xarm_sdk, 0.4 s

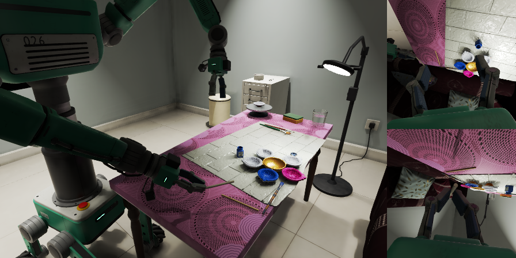R 596 -7 94, 72 46 -52, -52 86 4, 6. L 518 318 270, 14 -33 -93, 8 94 -32, 83. Camera 820 -470 480, -43 82 -38, 89 45 -3
right.set_servo_cartesian([595.8, -6.5, 93.7, 176.0, 58.3, -152.3])
right.set_gripper_position(43)
left.set_servo_cartesian([518.5, 317.8, 270.0, -161.1, 8.8, 178.2])
left.set_gripper_position(610)

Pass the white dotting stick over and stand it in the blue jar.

right.set_servo_cartesian([542.3, -3.3, 128.9, 172.1, 73.2, -144.1])
right.set_gripper_position(0)
left.set_servo_cartesian([516.0, 232.6, 243.0, -144.8, 16.6, 178.9])
left.set_gripper_position(511)
